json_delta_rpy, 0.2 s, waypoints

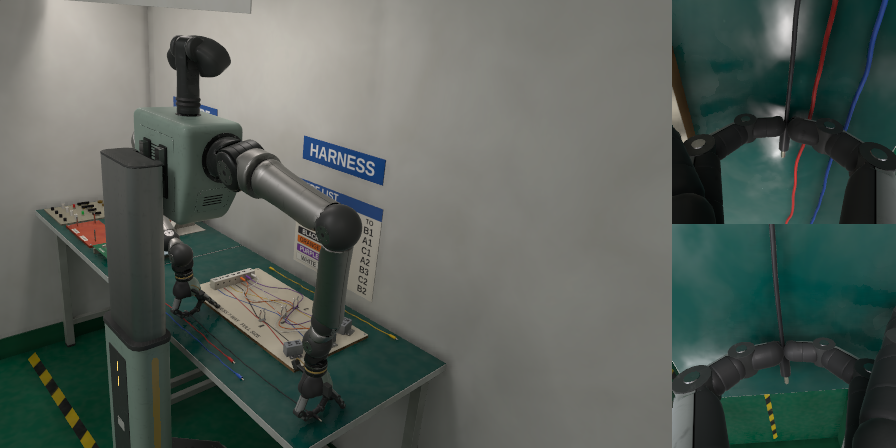R 139 -497 10, 3 0 -100, 100 1 3, 0, tips 0 -10 127, 23 91 139, 0 7 129, -23 91 139. L 133 143 11, 11 -4 -99, -99 -1 -11, 1, tips 0 12 128, 23 -96 135, 0 -7 130, -23 -96 134. Base. Camera -666 -1316 977, 67 66 -34, 72 -68 9

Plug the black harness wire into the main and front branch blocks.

{"right": {"position": {"x": 6.7, "y": 6.5, "z": 35.3}, "rotation": {"roll": 3.8, "pitch": -0.6, "yaw": -0.5}, "thumb": {"thumb_x": 0.0, "thumb_y": 14.3, "thumb_z": -9.6}, "index": {"index_x": 0.0, "index_y": -1.8, "index_z": 1.1}, "middle": {"middle_x": 0.0, "middle_y": -22.5, "middle_z": -16.5}, "ring": {"ring_x": 0.0, "ring_y": -6.7, "ring_z": 3.8}}, "left": {"position": {"x": 4.4, "y": 4.1, "z": 36.1}, "rotation": {"roll": -7.5, "pitch": 1.0, "yaw": 0.5}, "grip": 0.00, "thumb": {"thumb_x": 0.0, "thumb_y": -9.5, "thumb_z": -4.5}, "index": {"index_x": 0.0, "index_y": 3.7, "index_z": 2.5}, "middle": {"middle_x": 0.0, "middle_y": 13.7, "middle_z": -8.7}, "ring": {"ring_x": 0.0, "ring_y": 3.2, "ring_z": 2.4}}, "base": {"forward": -0.1, "left": 0.0, "turn_left": 0.0}}
